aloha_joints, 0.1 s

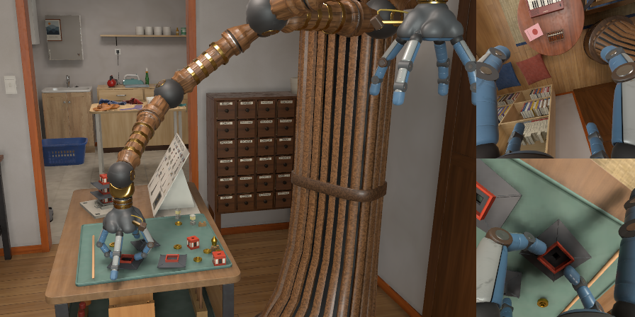R joints 35 55 -103 58 64 -62 81, 716 -241 23, 0 1 -100, 68 -74 -1, 49, tips 0 -34 164, 143 0 160, 0 34 164, -146 0 158. L joints -15 88 73 118 -96 -105 -13, 473 564 607, 0 0 -100, 0 -100 0, 195, tips 0 110 179, 110 0 179, 0 -110 179, -110 0 179. Torso joints 600. Base. Camera 1467 984 721, -69 -67 -25, -70 72 1
[-0.269, 1.543, 1.282, 2.055, -1.683, -1.835, -0.226, 1.00, 0.000, 0.110, 0.179, 0.110, 0.000, 0.179, 0.000, -0.110, 0.179, -0.110, 0.000, 0.179, 0.611, 0.952, -1.792, 1.009, 1.120, -1.089, 1.406, 0.25, 0.000, -0.034, 0.164, 0.143, 0.000, 0.160, 0.000, 0.034, 0.164, -0.146, 0.000, 0.158, 0.600, 0.000, 0.000, 0.000]

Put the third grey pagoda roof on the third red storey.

[-0.269, 1.543, 1.282, 2.054, -1.683, -1.835, -0.226, 1.00, 0.000, 0.110, 0.179, 0.110, 0.000, 0.179, 0.000, -0.110, 0.179, -0.110, 0.000, 0.179, 0.612, 0.953, -1.793, 1.012, 1.118, -1.088, 1.409, 0.22, 0.000, -0.029, 0.162, 0.146, 0.000, 0.158, 0.000, 0.029, 0.163, -0.145, 0.000, 0.158, 0.600, 0.000, 0.000, 0.000]
